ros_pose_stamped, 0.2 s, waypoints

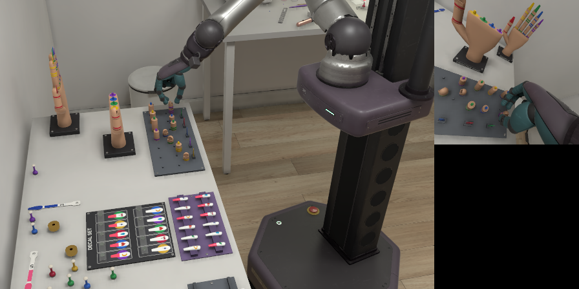R 442 -294 827, -1 0 -100, 85 -53 -1, 17, tips 14 31 124, 24 63 125, 6 63 125, -10 40 66, -21 39 59. Base. Camera 922 966 1629, -37 -72 -58, -90 44 1
pose: {position: {x: 0.4419, y: -0.2942, z: 0.8273}, orientation: {x: -0.875, y: -0.484, z: 0.002, w: 0.004}}
gripper: {position: 0.0169}
thumb: {thumb_x: 0.0144, thumb_y: 0.0309, thumb_z: 0.1243}
index: {index_x: 0.0235, index_y: 0.0627, index_z: 0.1250}
middle: {middle_x: 0.0063, middle_y: 0.0629, middle_z: 0.1254}
ring: {ring_x: -0.0097, ring_y: 0.0402, ring_z: 0.0655}
little: {little_x: -0.0210, little_y: 0.0395, little_z: 0.0593}
base: {forward: 0.0000, left: 0.0000, turn_left: 0.000}

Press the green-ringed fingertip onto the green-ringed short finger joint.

pose: {position: {x: 0.4680, y: -0.2372, z: 0.8287}, orientation: {x: -0.996, y: -0.085, z: 0.002, w: 0.000}}
gripper: {position: 0.0172}
thumb: {thumb_x: 0.0143, thumb_y: 0.0301, thumb_z: 0.1244}
index: {index_x: 0.0236, index_y: 0.0630, index_z: 0.1249}
middle: {middle_x: 0.0063, middle_y: 0.0626, middle_z: 0.1251}
ring: {ring_x: -0.0097, ring_y: 0.0402, ring_z: 0.0657}
little: {little_x: -0.0208, little_y: 0.0395, little_z: 0.0594}
base: {forward: -0.0006, left: 0.0004, turn_left: 0.000}
